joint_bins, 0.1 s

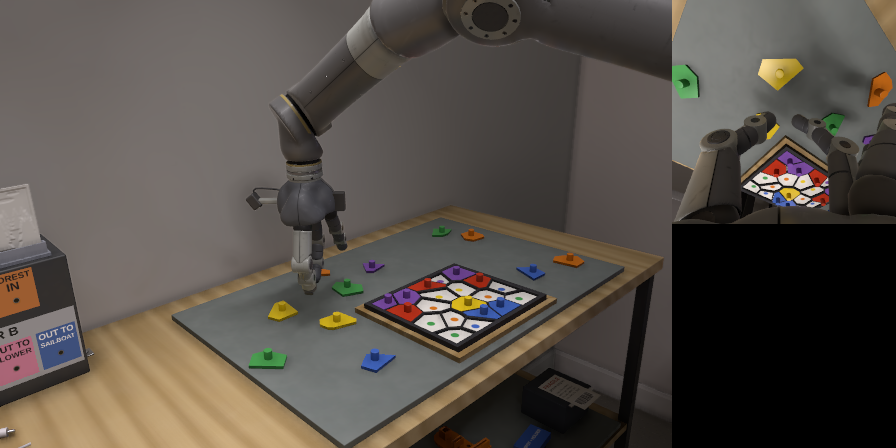R joints -32 67 -45 71 27 72 27, 732 93 82, -1 -1 -100, 43 -90 0, 21, tips 0 -23 176, 30 124 157, 0 21 178, -30 124 158. Torso joints 873. Base. Camera 136 787 487, 58 -75 -32, -80 -60 -4

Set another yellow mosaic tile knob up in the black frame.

133 135 130 111 124 134 126 35 128 128 128 128 128 128 128 128 128 128 128 128 128 128 128 128
